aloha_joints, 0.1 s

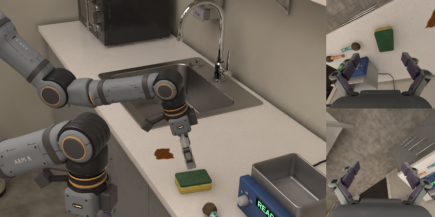R joints 56 0 60 0 -116 0, 641 -216 1140, 0 0 -100, 0 100 0, 106. L joints 41 6 64 0 -91 21, 663 294 1026, 24 11 -97, -42 91 0, 106. Torso joints 875. Camera 991 -800 1772, -31 83 -46, 94 35 0
[0.712, 0.113, 1.123, -0.008, -1.588, 0.373, 1.00, 0.978, 0.000, 1.049, 0.000, -2.025, 0.000, 1.00, 0.875]

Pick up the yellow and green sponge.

[0.666, 0.113, 1.105, -0.086, -1.462, 0.520, 1.00, 0.979, -0.001, 1.048, -0.001, -2.024, 0.000, 1.00, 0.875]
